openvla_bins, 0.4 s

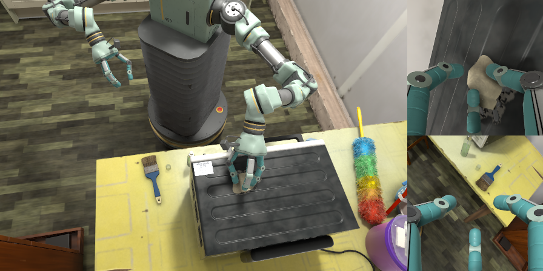R -311 -205 991, 44 84 32, -81 52 -27, 55, tips 0 -36 147, 31 18 147, -31 18 147. L 118 135 766, -13 96 23, -85 -23 47, 36, tips 0 25 147, 22 -13 147, -23 -16 147. Camera 1068, 6 -46 -89

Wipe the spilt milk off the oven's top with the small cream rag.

128 128 128 128 128 128 100 128 128 128 128 128 128 128 128 128 140 121 132 128 128 128 67 128 128 128 128 128 128 129 130 128
